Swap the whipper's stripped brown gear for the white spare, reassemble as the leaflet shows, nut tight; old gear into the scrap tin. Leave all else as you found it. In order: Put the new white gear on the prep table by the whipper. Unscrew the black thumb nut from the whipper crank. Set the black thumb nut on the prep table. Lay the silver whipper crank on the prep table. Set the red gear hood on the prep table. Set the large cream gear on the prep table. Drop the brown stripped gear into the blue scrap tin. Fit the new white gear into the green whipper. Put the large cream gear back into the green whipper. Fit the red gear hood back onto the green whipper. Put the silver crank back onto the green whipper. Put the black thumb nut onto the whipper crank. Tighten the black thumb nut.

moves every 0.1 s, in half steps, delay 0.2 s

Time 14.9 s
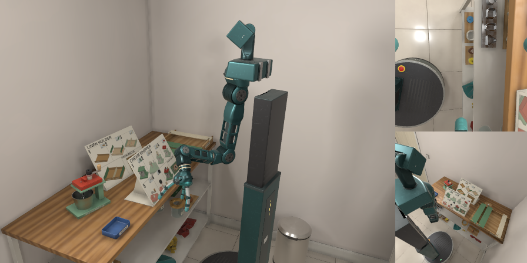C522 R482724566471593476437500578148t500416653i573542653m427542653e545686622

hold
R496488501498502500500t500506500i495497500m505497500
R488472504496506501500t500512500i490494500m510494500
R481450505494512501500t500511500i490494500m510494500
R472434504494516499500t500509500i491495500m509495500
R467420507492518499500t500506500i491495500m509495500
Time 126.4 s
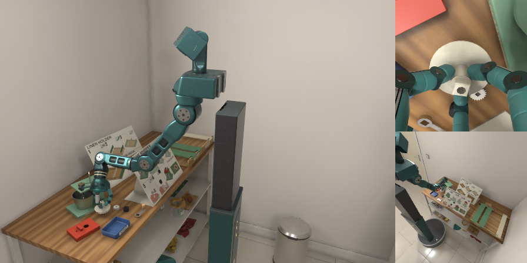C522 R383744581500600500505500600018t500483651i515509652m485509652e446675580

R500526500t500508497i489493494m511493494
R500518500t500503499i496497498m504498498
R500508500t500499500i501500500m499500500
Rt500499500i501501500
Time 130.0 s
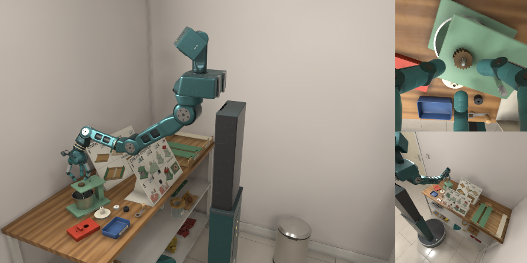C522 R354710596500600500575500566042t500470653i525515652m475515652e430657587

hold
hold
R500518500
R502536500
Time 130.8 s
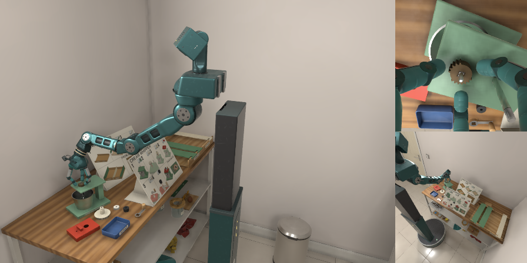C522 R353719596500600500577500564042t500470653i525515652m475515652e430657587

hold
Rt500503500i498499500m502499500
Rt500509500i493496500m507496500
Rt500512500i490494500m510494500
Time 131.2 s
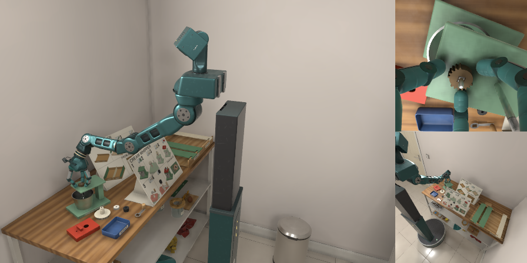C522 R353720596500600500577500563042t500471653i525515652m475515652e429656587

Rt500503499i497498499m503498499
Rt500506498i492495497m508495497
Rt500508496i489494495m511494495
hold
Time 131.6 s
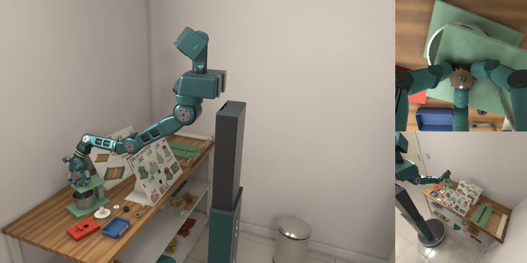C522 R353720596500600500577500563027t500479652i519511652m481511652e429656587

hold
R500484500
R500466500
R503454496
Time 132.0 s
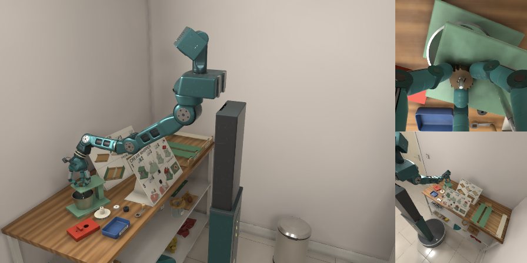C522 R353720596500600500577500563024t500480652i518510652m482510652e429656587

R506452489502498500500
R518468466506490499500
R530488442511480496500
R543502422515474494500
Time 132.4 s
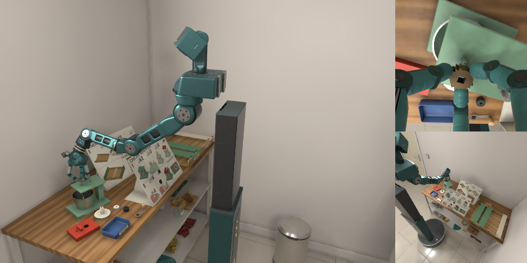C522 R354711595500600501576499564024t500480652i518510652m482510652e430658586

R550506415517474495500
R556514428515474494500
R558522445513476494500
R566532458515474494500
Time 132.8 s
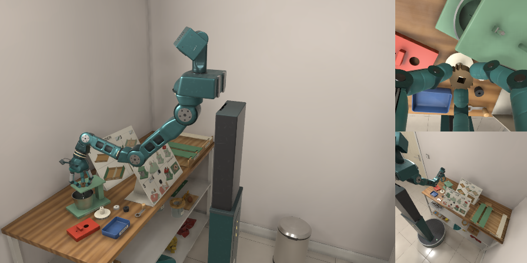C522 R364711579502599513563489577024t500480652i518510652m482510652e436667576

R573540463517472495500
R581548465517470493500
R587552464517470493500
R589552464517470495500
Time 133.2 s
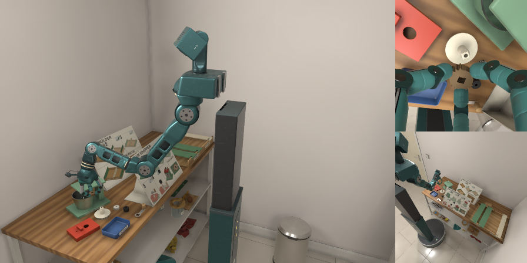C522 R378719570501597525546478586024t500480652i518510652m482510652e447677568

R589552466517472495500
R584550467517472493500
R578546470515474494500
R563538476513478496500
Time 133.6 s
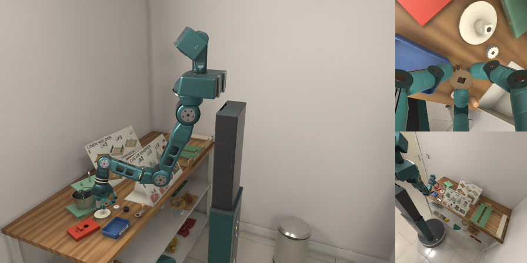C522 R397730563498593537525464590024t500480652i518510652m482510652e464686563

R547530483511482496500
R528528488
R515528492502496498500
R507518497
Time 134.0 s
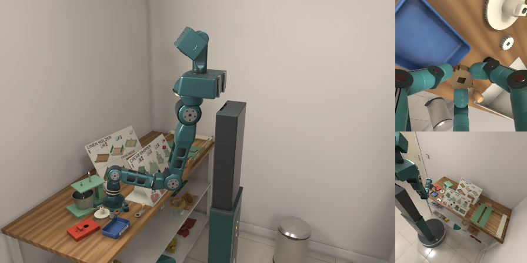C522 R410737559494589545510455589024t500480652i518510652m482510652e477690562

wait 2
Ri491493495m509493495
R500502500
R496516497i491493495m509493495
R495530493i491493495m509493495
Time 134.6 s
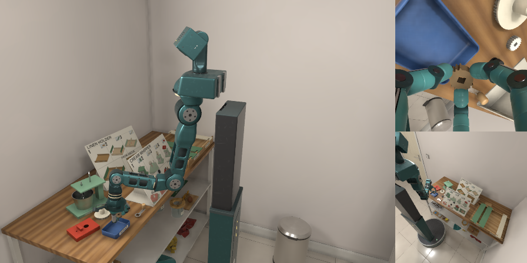C522 R411740558494589546509455589024t500480652i518510652m482510652e479691562

R495538493i491493495m509493495
R499540496i491493495m509493495
R500540500i491493495m509493495
R500534500t500505498i493495497m507495497
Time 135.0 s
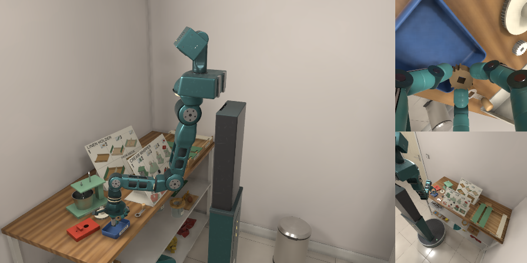C522 R410746557495589546509455589024t500480652i518510652m482510652e479691561

R500520500t500502499i498498499m502498499
Rt500499500i501500500m499500500
Rt500499500i501501500m499501500
Rt500498500i501501500m499501500
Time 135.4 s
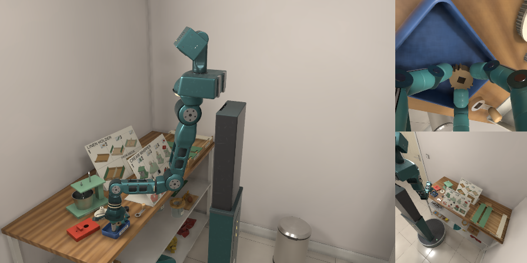C522 R410753557495589546509455589025t500480652i518510652m482510652e479690561

Rt500498500i502501500m498501500
Rt500497500i503502500m497502500
Rt500497500
Rt500497500
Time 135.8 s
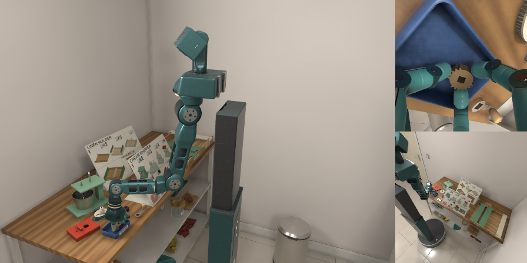C522 R410753557494589546509455589029t500477652i520511652m480512652e479691561

Ri501501500m499501500
Rt500498500
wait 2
Ri501500500
Rm499500500
R500498500
R500482500
R500464500
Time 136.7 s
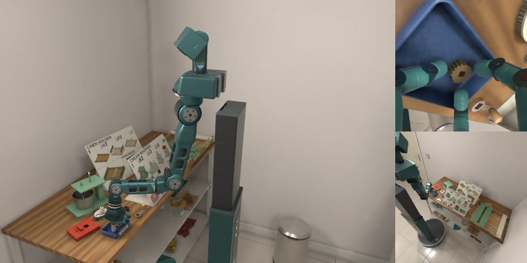C522 R410753557495589546509455589037t500473652i523513652m477513652e479691561

R500452502
R499452504500502500500t500497500i503502500m497502500
R496466510497510504500
R493482517493518507500m498501500
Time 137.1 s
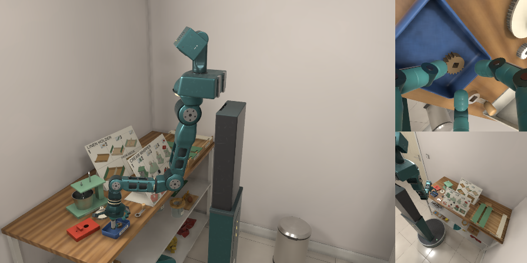C522 R410746557494589545509455589038t500473652i523514652m476514652e479691561

R490492525490526509500
R489494531490532511500
R489494533490534513500
R487494532488536512500
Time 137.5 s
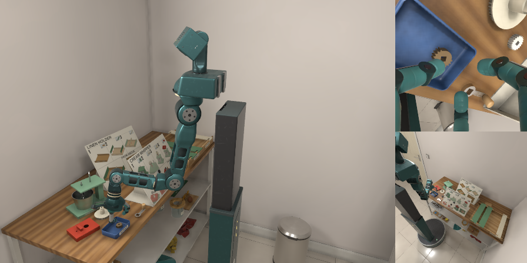C522 R409741560496591542522460589044t500470652i526515652m474515652e480691562

R487496532488534512500
R489496533490534513500
R489496533490534513500
R489496533490534513500
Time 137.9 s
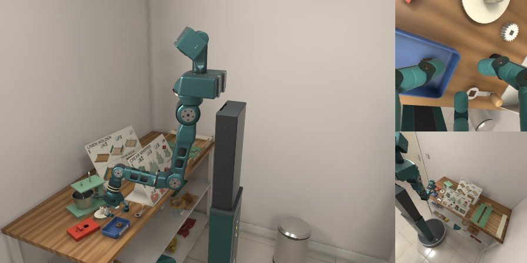C522 R406740567498594535548471583044t500470652i526515652m474515652e481691564

R489496533490534514500
R489494533488534514500
R489494533488534512500
R489496531490534513500
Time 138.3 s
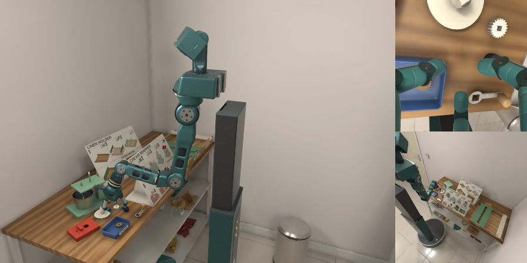C522 R404739574497596527570483570044t500470652i526515652m474515652e483691566

R489498529490534513500
R490498527490532513500
R492500525490532513500
R492504525490532513500
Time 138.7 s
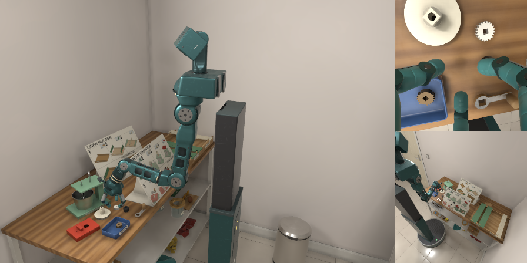C522 R401738580494598520586495550044t500470652i526515652m474515652e484691567

R491506529490532511500
R489508533490532511500
R487510532490532513500
R489514531490534513500
